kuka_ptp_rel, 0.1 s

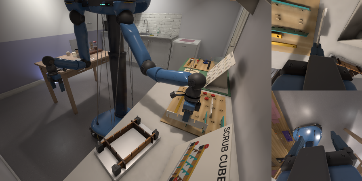R joints 4 -4 119 0 -115 -4, 395 -237 880, 0 0 -100, 0 -100 0, 94. L joints 62 39 66 0 -104 23, 349 724 926, 0 1 -100, 100 -8 0, 3. Torso joints 701. Base. Camera 902 692 1400, -77 -37 -53, -44 90 1

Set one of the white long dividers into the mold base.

L: PTP_REL {A1 -1.86, A2 -1.10, A3 2.71, A4 0.00, A5 -1.61, A6 1.86}
L: GRIP(0.0)
